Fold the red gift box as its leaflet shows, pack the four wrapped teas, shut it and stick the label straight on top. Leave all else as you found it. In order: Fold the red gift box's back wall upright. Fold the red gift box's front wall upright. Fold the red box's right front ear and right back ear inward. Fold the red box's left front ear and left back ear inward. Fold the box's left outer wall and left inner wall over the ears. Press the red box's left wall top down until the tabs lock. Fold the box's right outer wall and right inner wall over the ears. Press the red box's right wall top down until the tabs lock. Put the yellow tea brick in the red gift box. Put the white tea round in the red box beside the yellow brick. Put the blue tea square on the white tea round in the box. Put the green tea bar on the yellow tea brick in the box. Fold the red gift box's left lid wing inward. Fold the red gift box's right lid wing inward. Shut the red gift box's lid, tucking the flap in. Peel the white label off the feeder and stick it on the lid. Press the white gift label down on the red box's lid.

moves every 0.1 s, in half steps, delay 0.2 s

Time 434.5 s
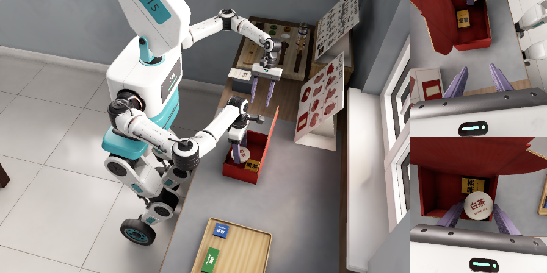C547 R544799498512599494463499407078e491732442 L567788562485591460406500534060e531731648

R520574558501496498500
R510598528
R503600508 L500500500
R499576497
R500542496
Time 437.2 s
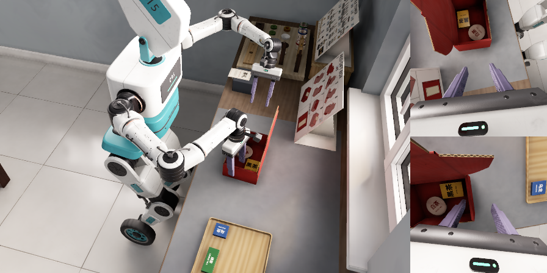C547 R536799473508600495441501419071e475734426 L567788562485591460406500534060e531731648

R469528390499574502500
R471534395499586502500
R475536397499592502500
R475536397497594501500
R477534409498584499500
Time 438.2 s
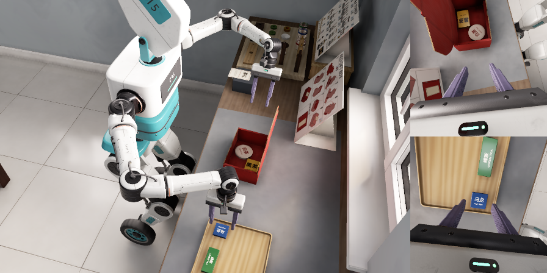C547 R521812420497600494405500532071e449740414 L567788562485591460406500534060e531731648

R500500500
R500510500
R501528503498496499500
R501542503500494500500
R501548503500492500500
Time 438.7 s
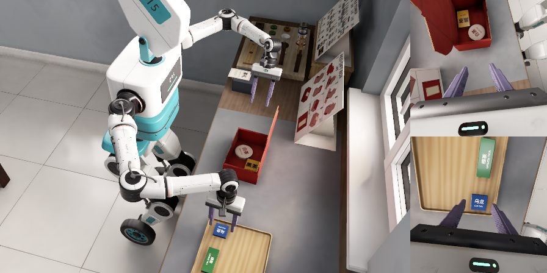C547 R521814419497600494406499533071e449740414 L567788562485591460406500534060e531731648

R499540502500494500500
R502522501
R503508499500500500472
hold
hold
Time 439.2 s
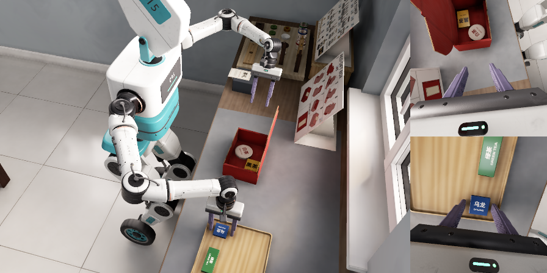C547 R522824420497600494404499529071e450744414 L567788562485591460406500534060e531731648

hold
hold
hold
R500480500
R500448500500500500490e493478496
R503426513500486500500e499470497
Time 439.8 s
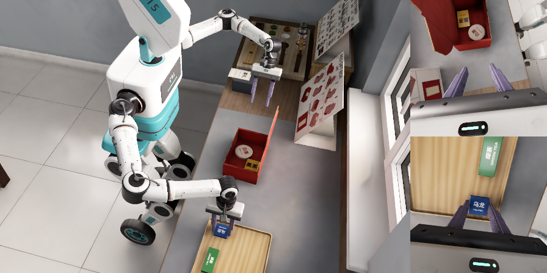C547 R521824420497600494404499529051e450744414 L567788562485591460406500534060e531731648

R508426536500464500500e509472500
R516442560500444500500
R520462580499426502500
R524472589499416502500
R523476591502412501500
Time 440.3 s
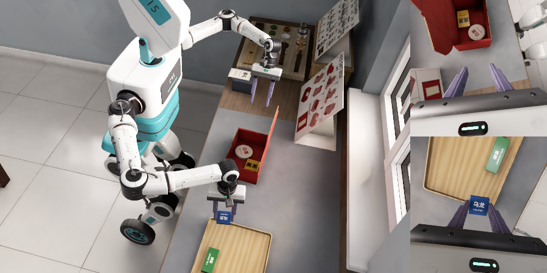C547 R523807427500600493400500504051e451737414 L567788562485591460406500534060e531732648

R523478591502412501500
R525478592500414500500
R528482598500430500500
R533492610502460501500e572490539
R536498618502478501500
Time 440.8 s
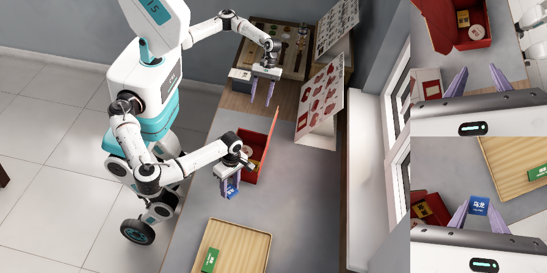C547 R530800452505600494430499429051e462736418 L567788562485591460406500534060e531732648

R537500620501484498500
R536500622501484498500
R539500621501484498500
R539500621501484498500
R537500620501482498500
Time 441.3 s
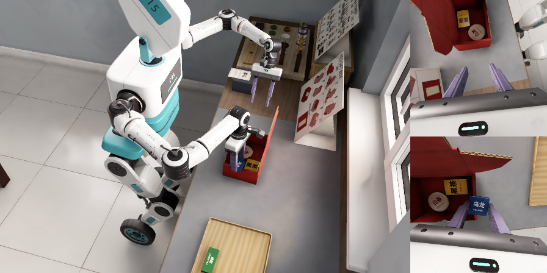C547 R539799484505600496451499413051e483734433 L567788562485591460406500534060e531732648

R535514610501484498500
R530536594501488498500
R521564565501492498500
R510592528
R503590504503498499500
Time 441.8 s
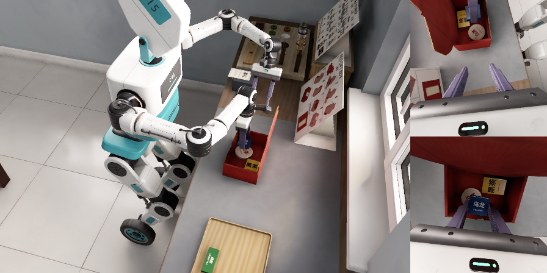C547 R549803515506600496464499407051e500736457 L567788562485591460406500534060e531732648

R500560496
R500528496
R499510497
hold
hold
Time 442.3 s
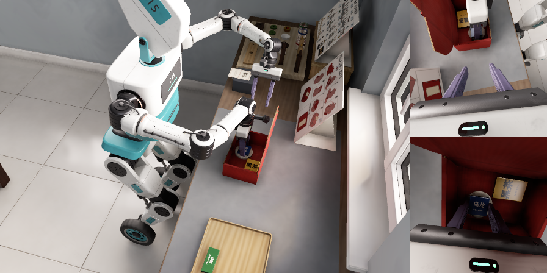C547 R550821519506600498466500406051e501745461 L567788562485591460406500534060e531732648

R500500500500500500510
hold
hold
hold
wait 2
R500480500
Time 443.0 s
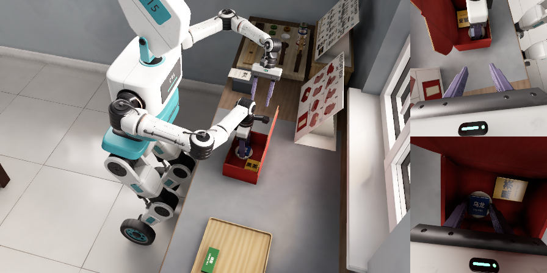C547 R550821519506600498466500406061e501745461 L567788562485591460406500534060e531732648

R500446500
R498416495
R496396487500502500500
R488412458500508500500
R474458415499516502500
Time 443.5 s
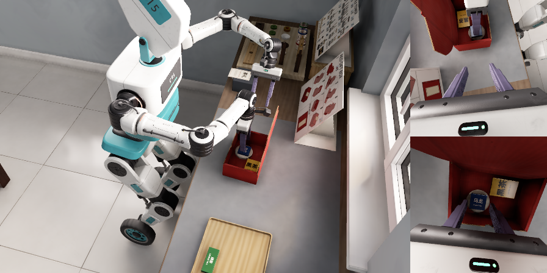C547 R550807518507600498466500406061e501740459 L567788562485591460406500534060e531732648

R465492385499520502500
R462502377499522502500
R461502379499522502500
R460504381499520502500
R463504380499520502500
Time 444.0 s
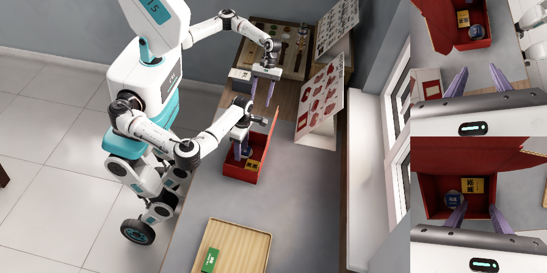C547 R542798492506600496451500413061e490734440 L567788562485591460406500534060e531732648

R463502380499522502500e419494438
R463504380500526500500
R463508380500532500500
R462514381499542502500
R462520381499552502500
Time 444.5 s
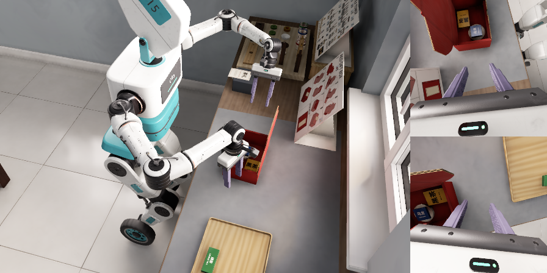C547 R532799458506600496433501426061e468734421 L567788562485591460406500534060e531732648

R464522382499558502500
R465524381497560501500
R465524381497560501500
R462524381500560500500
R462524381500558500500e463500492
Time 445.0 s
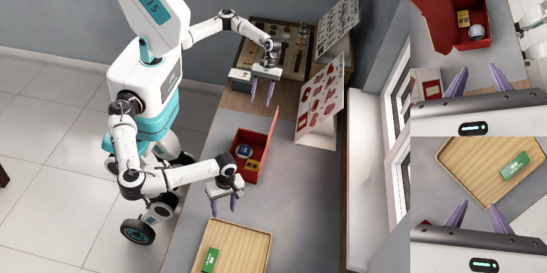C547 R521805425502600493405500469061e449737413 L567788562485591460406500534060e531732648

R464524382498558499500
R469520394498554499500
R473516416497542501500
R483510446497526501500
R493504478498510499500
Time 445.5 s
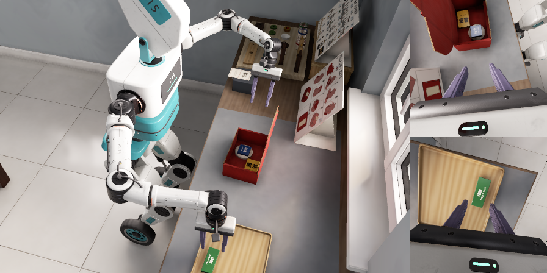C547 R511812393498600494403499526061e439739412 L567788562485591460406500534060e531732648

R500500496498502499500
hold
hold
R500518500500500500500
R500538500500502500500
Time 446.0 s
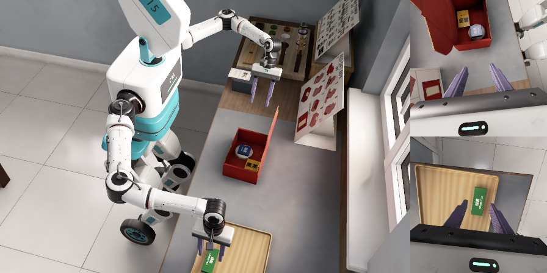C547 R510812390498600493405500530061e439739412 L567788562485591460406500534060e531732648

R500548500
R500546500500502500500
R502532501
R502516501500500500470
hold
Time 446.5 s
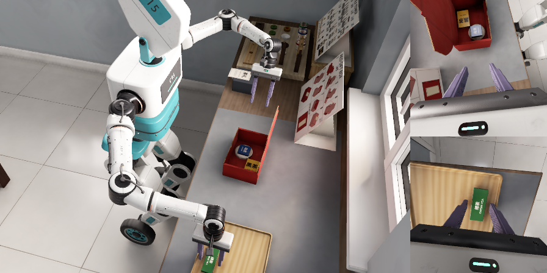C547 R510823390497600494405499532061e440742412 L567788562485591460406500534060e531732648

hold
hold
hold
hold
R500494500
R500464500
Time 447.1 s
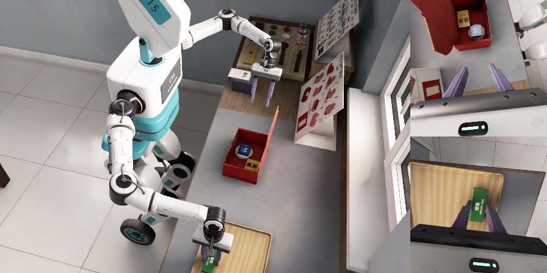C547 R511824390497600494405499532039e441742412 L567788562485591460406500534060e531732648

R502434505500498500500
R509426534500482500500
R520434566500464500500
R530454594500450500500
R534474612502440501500e524488501
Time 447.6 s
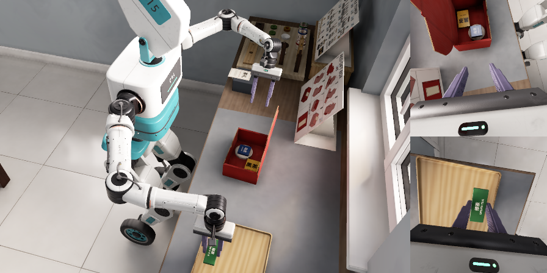C547 R513809397499600493402500518039e439738412 L567788562485591460406500534060e531732648

R536484618501436503500e535490507
R538484619502436501500e544494507
R538484619502436501500e548496511
R537482620502436501500e555492515
R537482620502436501500
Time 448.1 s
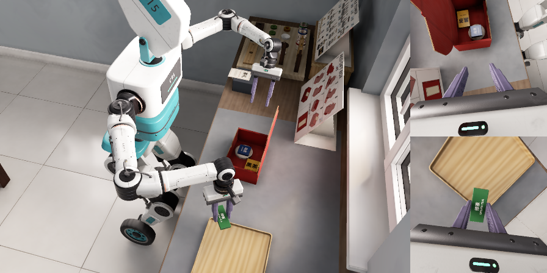C547 R523803429502600493409499459039e449736413 L567788562485591460406500534060e531732648

R538484619500438500500
R541488616501448498500
R550492613503458499500
R555498612502468501500
R558500611500474500500e587490563
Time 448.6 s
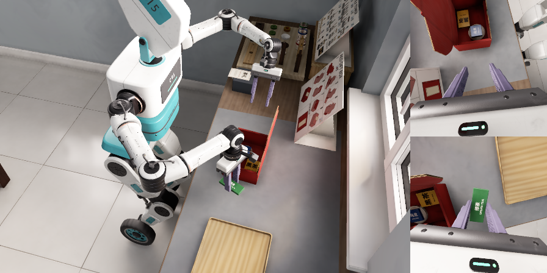C547 R534799462505600495442499418039e469735422 L567788562485591460406500534060e531732648

R558500611501476498500e581494569
R557502608501476498500e576502575
R549526593501480498500e563512571
R539552572501484498500
R523580539
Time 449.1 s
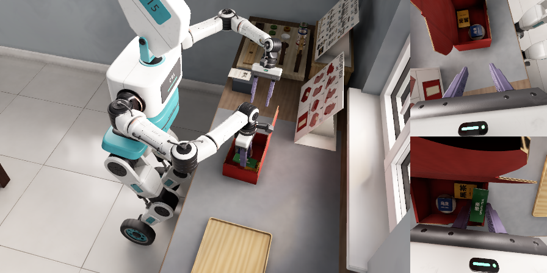C547 R548800489505600497461499408039e488734438 L567788562485591460406500534060e531732648

R508594511501496498500
R501574498
R501542498
R500518500501502498500
R498506499
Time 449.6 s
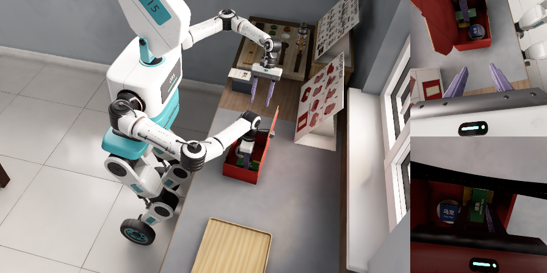C547 R552819496506600497467499406039e494744447 L567788562485591460406500534060e531732648

hold
hold
R500500500500500500510
hold
hold
hold
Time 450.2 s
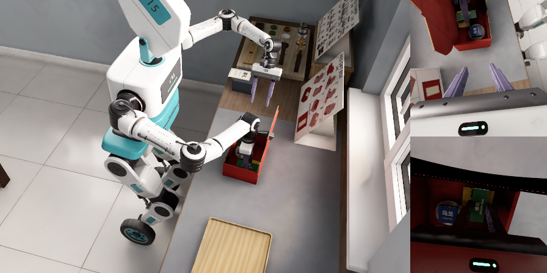C547 R552821496507600497466500406039e494745446 L567788562485591460406500534060e531732648

R500494500
R500462500
R499426497500500500491
R497400492502504501500
R492394480505514503500
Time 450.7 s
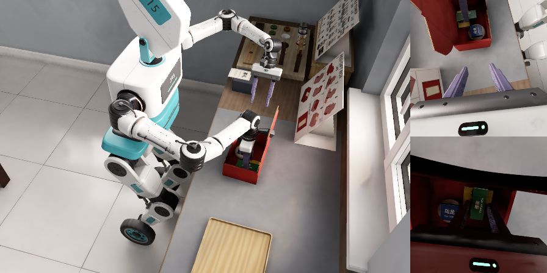C547 R552812496507600498466500406049e494741445 L567788562485591460406500534060e531732648

R481416454517542506500
R469448430527572509500 L506498497
R464464416532584512500 L535486480498500499500
R466468413534584513500 L568476463496500500500e534486443
R469468412532584512500 L600470441492496494500
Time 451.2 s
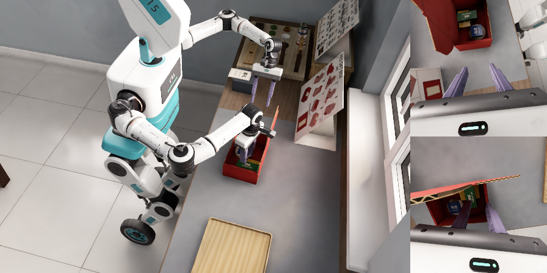C547 R546792482504599513426512433040e482735431 L570787560486590460406500534060e532732645

R473466412532586512500 L615470425490490484500
R500466421533584515500 L602480429490488477500
R532468433531580518500 L578488441490486475500
R554474456525566517500e513490509 L544496467495490484500
R560480475518548514500 L514498489497496492500
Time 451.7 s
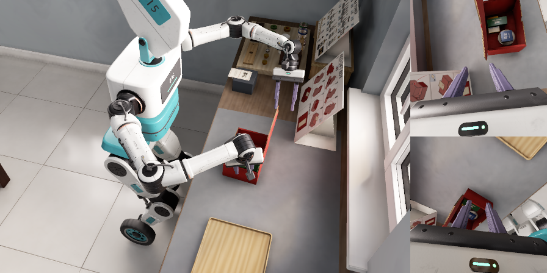C547 R543784461511592536401511504040e464736419 L594781544498588453405513527060e540730628

R540490487509524509500
hold
hold
R498500499499500497500
R500500500
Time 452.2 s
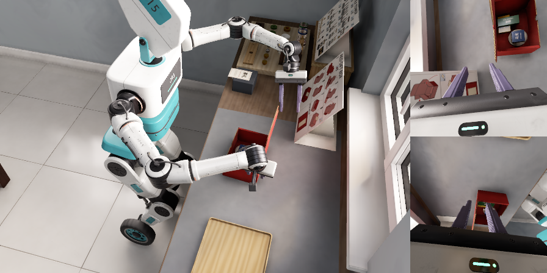C547 R553780456514589543406499533040e470735422 L598780542505587451405518524060e541729627

hold
R502500505 L499500497
R511502531 L492502485501502503500
R522502558 L485502472
R530504585 L490500481
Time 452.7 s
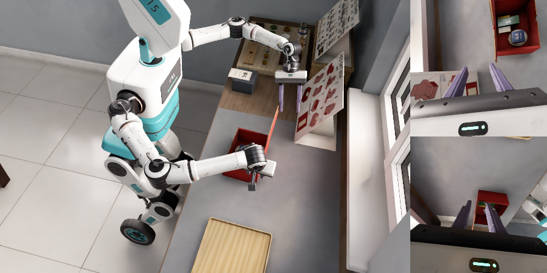C547 R553780457515589543406500533040e469735422 L597780541504587451405518524060e541729627

R533504598500502500500 L497500494
R529504587 L500500500
R524502562500500500460
R512500533
hold
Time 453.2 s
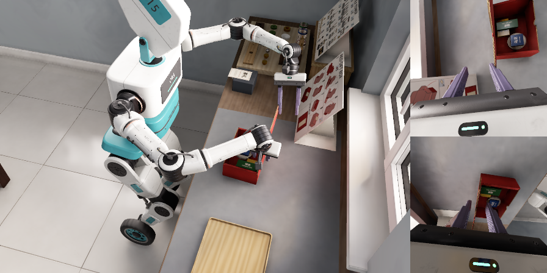C547 R561781479515589543406499534040e479735429 L596781538503587451405517525060e541729624

R500500500
hold
hold
L497500501
L483502498502504505500
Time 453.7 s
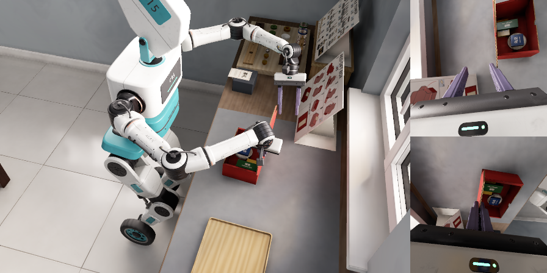C547 R562781482515589543406500534002e481735431 L596780538503587451405517525060e541729624

L468504497504508513500
L456504493507510517500
L451504490507510517500
R500500500500502500500 L450504483505508516500
L448502473503506513500
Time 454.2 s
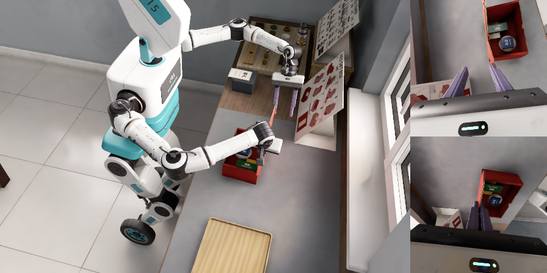C547 R562781482515589543405500533002e481735431 L588781537492589455405507531059e542729622

L452500462e502488488
L459500452501500503500e502490483
L473498448e505498473
L482498448e506500467
L490500454e503500472
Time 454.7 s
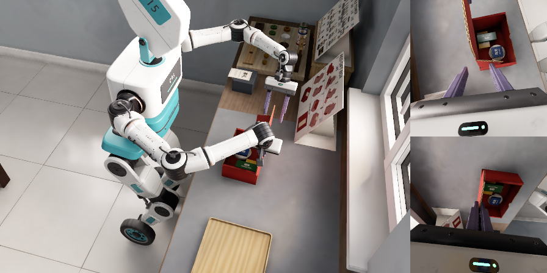C547 R561781482515589543406499533002e481735431 L576782529484589458406500535060e543728618

L498500465498498499460e502500479
L499500479498498499460e501496485
L499500493498500499460e501496494
Le501504503
L502500501499500502460
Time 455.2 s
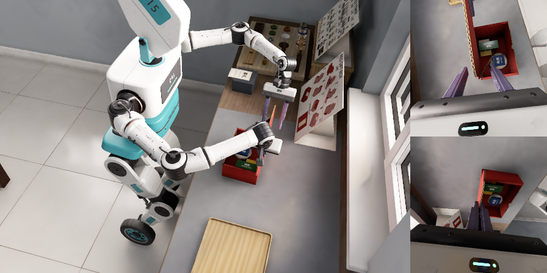C547 R562781482515589543406500534002e481735431 L574782520484589458406500534060e544727611

L502502501500498500465
hold
L502500501
L502500501500500500500
hold
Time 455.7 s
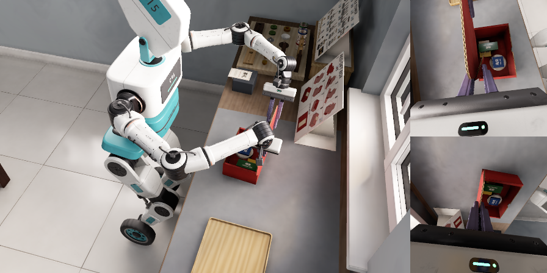C547 R562781482516589543406500534002e481735431 L575782520485589457406500534013e544728611

R501500498500500500522
hold
hold
hold
hold
hold
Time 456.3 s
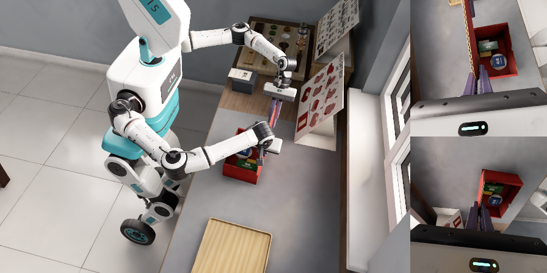C547 R562781482515589543406500534017e481735431 L575782520484589457406500535007e544728611

R498500495500502500535
R490498468
R480496434
R473498408
R475500397499500497500
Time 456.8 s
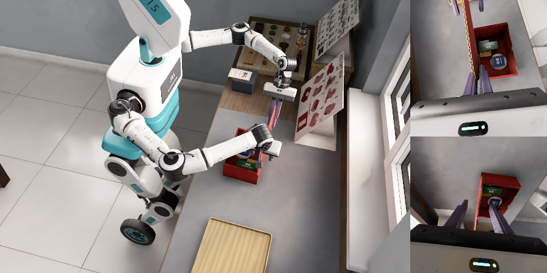C547 R560781477516589542406500534059e479735429 L575782520484589457406500534007e544728611

R497498406497506489500
R521494425493510483500
R541494465492510480500
R546494501493510483500e502492501 Le500502500
R524502533496504495500
